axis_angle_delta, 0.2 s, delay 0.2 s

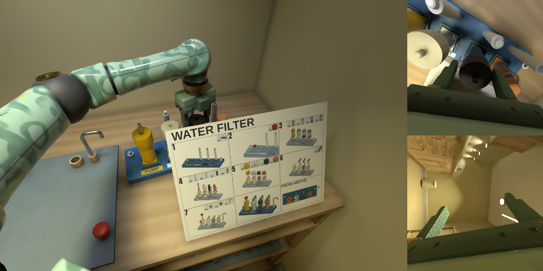R -191 -203 744, -79 54 29, 0 -47 88, 110. L 563 202 1011, 1 1 -100, 81 -58 0, 65. Base. Camera 127 27 1425, 67 23 -71, 33 -94 0

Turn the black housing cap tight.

right position: 0.0 0.0 0.0
left position: 0.0 0.0 0.0; rotation: -0.01 0.00 1.00 51.3
